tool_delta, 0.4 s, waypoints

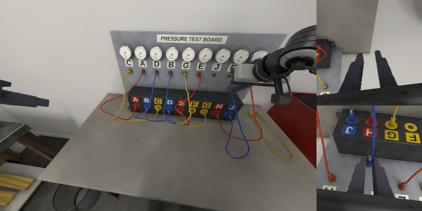R 315 254 385, 12 77 63, -98 1 17, 14. L -394 225 262, -4 77 64, -100 0 -7, 26. Base. Head -4 42. Camera 489, 0 67 74, 100 0 0

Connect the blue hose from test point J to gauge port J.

R446538531497499498486 L500500500500500500500 B500500500 E500500
